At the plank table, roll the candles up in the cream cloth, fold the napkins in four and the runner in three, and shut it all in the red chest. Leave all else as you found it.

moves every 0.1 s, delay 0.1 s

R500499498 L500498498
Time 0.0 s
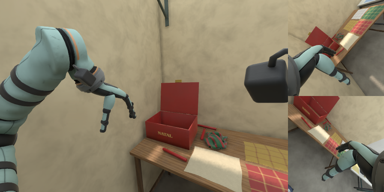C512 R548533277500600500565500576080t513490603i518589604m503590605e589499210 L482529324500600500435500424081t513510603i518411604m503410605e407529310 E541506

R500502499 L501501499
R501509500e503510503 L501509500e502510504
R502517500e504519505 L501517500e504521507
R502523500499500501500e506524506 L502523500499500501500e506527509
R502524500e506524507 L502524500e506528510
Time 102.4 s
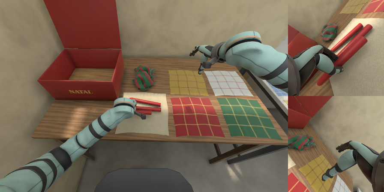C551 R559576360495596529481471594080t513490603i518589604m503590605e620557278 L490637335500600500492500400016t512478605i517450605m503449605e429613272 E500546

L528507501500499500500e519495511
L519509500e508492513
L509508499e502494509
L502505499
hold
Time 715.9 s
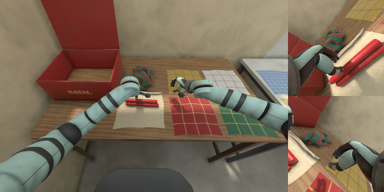C551 R541623365474594521485474595022t513522604i517557605m504557605e610575283 L489631360500600500494500400024t513479604i517442605m503442605e431600288 E500546

R480505506493503491500t500499500i500501500m500499500 L484497513t500501500i500499500m500501500
R479505506492503491500t500504499i500498499m500498499 L484498513500499500500t500497500i500502500m500502500
R479505506492503491500t500499500i500499500m499500500 L484498513t501494499i500504500m500503500
R480505507492503491500i500499500 L484499514t501492498i500506499m500503499
R480505507492503490500t500498501i500500501 L486502514t500502500i500499500m500499500
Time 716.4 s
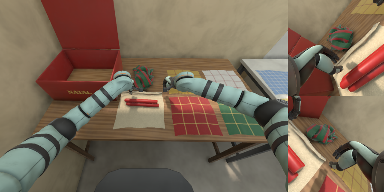C551 R531628369491599507487492599019t513524604i517556605m503556605e595574295 L481631368500600500495500400014t513473603i517446605m503445605e428596291 E500546

R479508508494502492500 L488505514t499505501i500498500
R480513509496501495500 L489507514i500497501m500498501
R483514509498501497500 L492507512
R488511508 L495505509
R494507505 L497502505
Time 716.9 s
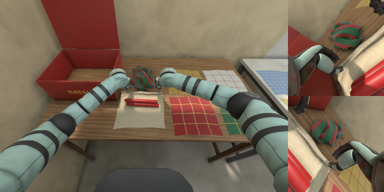C551 R522635374500600499489501599021t513522605i517556605m503556605e579576301 L476635376500600500495500400021t513478604i517443605m503443606e429593293 E500546

R498502501
hold
hold
hold
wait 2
L501499498
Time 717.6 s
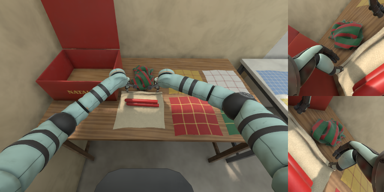C551 R521636375500600500489500599021t513522605i517556605m503556605e578576301 L476636376500600500495500400021t513478604i517443605m503443606e429593293 E500546

hold
hold
hold
R500503498 L500503500
R500509498 L500509501
R500513498 L500512502
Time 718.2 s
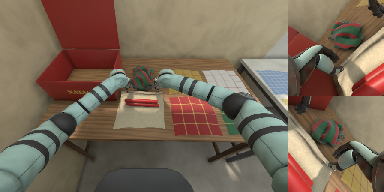C551 R521637375500600500489500599021t513522605i517556605m503556605e577578301 L476638376500600500495500400021t513478604i517444605m503443606e429594293 E500546

R499514498 L500514502
R499512498 L500512501
R500508498 L500507500
R500503498 L500502499
hold
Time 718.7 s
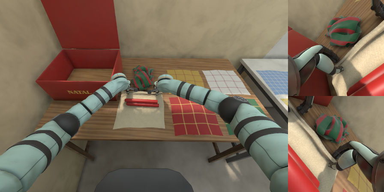C551 R521644374500600500489500599021t513522605i517556605m503556605e575580300 L476644378500600500495500400021t513478604i517444605m503443606e431594293 E500546

hold
hold
L500499499
R500500499 L500500499
R500501499 L500501499
R500501499 L500501499
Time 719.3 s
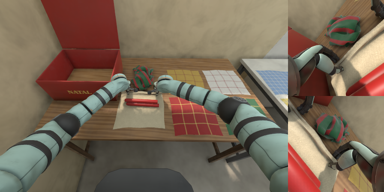C551 R521645375500600500489500599021t513522605i517556605m503556605e575581300 L476645378500600500495500400021t513478604i517444605m503444605e432594293 E500546

L500502499
hold
hold
hold
R501502498t500506500i500494500m500496500 L500502498t500496500i500505500m500505500
R501501497 L500501497
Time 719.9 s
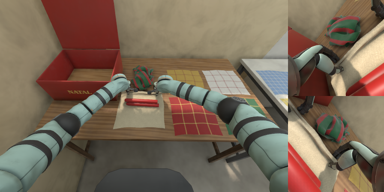C551 R521645375500600500489500599020t512523605i517556606m503555605e575581301 L476645378500600500495500400021t512477604i517444605m503444605e432594294 E500546

R501501497m500495500 L500501496t500496500m500505500
R500502496t500506499i500493499m500495500 L500502496t500496501i500507500m500506500
R501501496i500493499m500495500 L499502495m500505500
R501501496t501504500i500494500m500495500 L499501495t500496500i500507499m500506500
R501501496t500503500i500495500m500495500 L500502495t500494500i500509499m500506500
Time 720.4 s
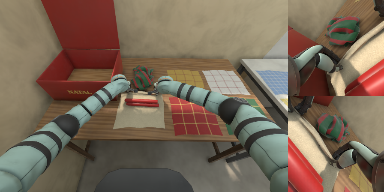C551 R521645373500600500489500599004t512531604i517547605m503548605e576581300 L476644377501600501495501400007t512471605i517449606m503453606e431595293 E500546

R501501496t500503500i500495500m500495500 L500501496t500494500i500508499m500506500
Rt500504500i500493499m500495500 L499501497i500506500m500506500
R501502498500500499500t500504500i500493498m501495500 Lt501494500i500506499m500506500
Rt500505500i500493498m501494500 Lt500493499i500506498m500505499
Rt501506499i499493498m501497499 Li500503499m500502499
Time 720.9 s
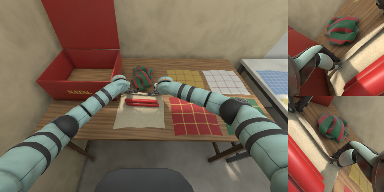C551 R521644373500600501489499599000t513532605i518543606m503542606e576581300 L476644376500600500495500400000t512468606i518457606m503459607e430596292 E500546

Rt502517493i498487494m500494496 L499503498t502485495i499509497m501506497
Rt503527487i497480490m501490494 Lt503475489i498516493m501509495
Rt504530485i497478489m501489494 Lt504469484i497521490m501512493
hold
hold
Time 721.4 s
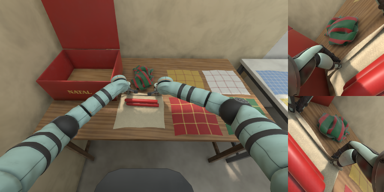C551 R521645373500600500489500599000t513533605i519542605m502540605e576581300 L476644376500600500495500400000t512466605i518459605m504459606e430596293 E500546

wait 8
Lm500512494
hold
hold
hold
hold
hold
hold
Lm501513493
hold
hold
Lt505468485
hold
hold
hold
hold
hold
hold
hold
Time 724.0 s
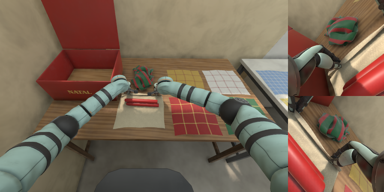C551 R521645373500600500489500599000t513534605i519542605m502539605e576581300 L476644376500600500495500400000t511466606i518460605m502459606e430596293 E500546

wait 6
R500496498502500500500 L499498497501500500500
R499491496504501501500 L500493494503500500500
R499488494505501501500 L500489492506500500500
R500486491506500500500 L500486491507501500500
R501487490507500501500 L500487490507500500500
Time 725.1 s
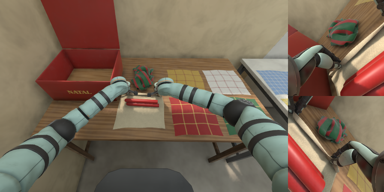C551 R521640370500600508490492599000t513533605i519542605m502538604e581582297 L476640372500600508494508400000t511466605i518460605m502459607e426598288 E500546

R501490490507500501500 L500490490507500500500
R500492491507500501500 L500492491506500500500
R500492491507500501500 L500493491506500499500
R500494491506500500500 L500493491507500499500
R500495490506500500500 L500494490507500500500
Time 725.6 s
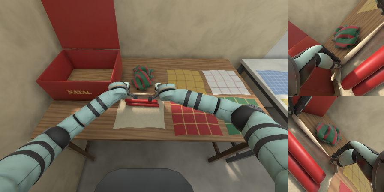C551 R521636366498598521490479597000t513533605i519542605m502538604e586585294 L476636368501598521495521402000t511466606i518460605m502459607e422602283 E500546

R500495490507500501500 L500496490507500500500
R500495491507500501500 L500496491507500500500
R501496493505500501500 L499497493505500500500
R500498495503500500500 L499497495503500500500
hold
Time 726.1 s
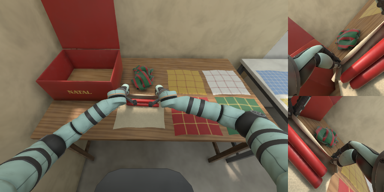C551 R521634362497595531490469595000t513533605i519542605m502538604e589588291 L476635365501595531495531405000t511466605i518460605m502459607e419606279 E500546

R500498499
Re501496502
hold
R500499499
hold
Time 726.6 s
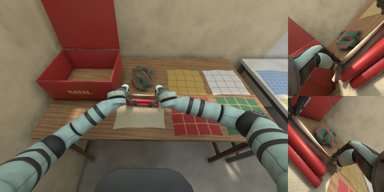C551 R521634362497595531490469595000t513533605i519542605m502538604e589587291 L476635365501595531495531405000t511466606i518460605m502459607e419606278 E500546

hold
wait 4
R500498496503500501500 L500497496502500500500
R500497494505501501500 L500496494505500499500
R500496493506502501500 L501496493507500499500
R499496491507502501500 L500496492507500500500
